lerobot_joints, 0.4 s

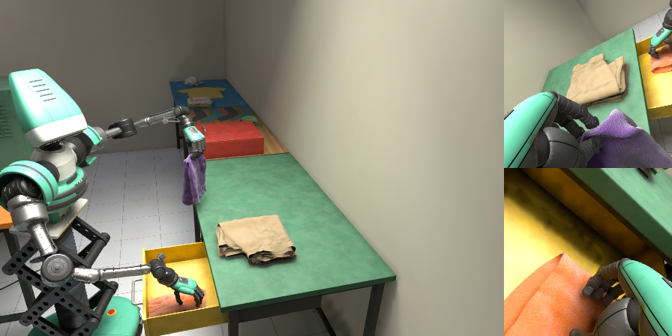R joints 39 35 -51 75 38 -42 16, 574 -188 690, -1 0 -100, 95 30 0, 46, tips 16 18 124, 21 77 125, 4 82 125, -12 79 121, -27 81 110. L joints 73 73 -47 92 105 -74 -31, 522 342 1082, 6 -6 -100, -68 73 -8, 0, tips 22 -46 121, 30 -59 126, 5 -52 124, -12 -50 122, -27 -52 109. Torso joints 259. Base. Camera 875 -1353 1841, -4 90 -43, 100 5 1
{"right_j1.pos": 38.5, "right_j2.pos": 34.7, "right_j3.pos": -50.8, "right_j4.pos": 75.3, "right_j5.pos": 37.6, "right_j6.pos": -42.0, "right_j7.pos": 16.4, "right_grip.pos": 48, "right_thumb_x.pos": 15.5, "right_thumb_y.pos": 18.2, "right_thumb_z.pos": 123.9, "right_index_x.pos": 20.9, "right_index_y.pos": 77.2, "right_index_z.pos": 124.8, "right_middle_x.pos": 3.6, "right_middle_y.pos": 81.5, "right_middle_z.pos": 124.8, "right_ring_x.pos": -12.3, "right_ring_y.pos": 78.9, "right_ring_z.pos": 121.3, "right_little_x.pos": -27.2, "right_little_y.pos": 80.6, "right_little_z.pos": 109.5, "left_j1.pos": 72.8, "left_j2.pos": 73.1, "left_j3.pos": -46.9, "left_j4.pos": 92.2, "left_j5.pos": 105.1, "left_j6.pos": -74.4, "left_j7.pos": -30.8, "left_grip.pos": 0, "left_thumb_x.pos": 22.1, "left_thumb_y.pos": -46.3, "left_thumb_z.pos": 121.3, "left_index_x.pos": 29.6, "left_index_y.pos": -59.1, "left_index_z.pos": 126.1, "left_middle_x.pos": 4.8, "left_middle_y.pos": -51.8, "left_middle_z.pos": 124.1, "left_ring_x.pos": -12.4, "left_ring_y.pos": -49.7, "left_ring_z.pos": 121.8, "left_little_x.pos": -27.3, "left_little_y.pos": -51.5, "left_little_z.pos": 109.1, "t1.pos": 258.7, "forward.pos": 0.0, "left.pos": 0.0, "turn_left.pos": 0.0}

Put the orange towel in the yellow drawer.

{"right_j1.pos": 40.5, "right_j2.pos": 34.3, "right_j3.pos": -50.6, "right_j4.pos": 75.1, "right_j5.pos": 39.1, "right_j6.pos": -44.4, "right_j7.pos": 15.5, "right_grip.pos": 64, "right_thumb_x.pos": 14.5, "right_thumb_y.pos": 8.2, "right_thumb_z.pos": 123.9, "right_index_x.pos": 20.9, "right_index_y.pos": 85.2, "right_index_z.pos": 124.8, "right_middle_x.pos": 3.6, "right_middle_y.pos": 85.5, "right_middle_z.pos": 124.8, "right_ring_x.pos": -12.3, "right_ring_y.pos": 85.9, "right_ring_z.pos": 121.3, "right_little_x.pos": -27.2, "right_little_y.pos": 86.6, "right_little_z.pos": 109.5, "left_j1.pos": 72.9, "left_j2.pos": 73.1, "left_j3.pos": -46.9, "left_j4.pos": 92.2, "left_j5.pos": 105.1, "left_j6.pos": -74.5, "left_j7.pos": -30.8, "left_grip.pos": 0, "left_thumb_x.pos": 19.8, "left_thumb_y.pos": -71.8, "left_thumb_z.pos": 107.0, "left_index_x.pos": 20.1, "left_index_y.pos": -37.8, "left_index_z.pos": 116.9, "left_middle_x.pos": 5.0, "left_middle_y.pos": -45.4, "left_middle_z.pos": 120.7, "left_ring_x.pos": -12.4, "left_ring_y.pos": -49.6, "left_ring_z.pos": 121.8, "left_little_x.pos": -27.3, "left_little_y.pos": -51.5, "left_little_z.pos": 109.1, "t1.pos": 258.7, "forward.pos": 0.1, "left.pos": 0.2, "turn_left.pos": 0.0}
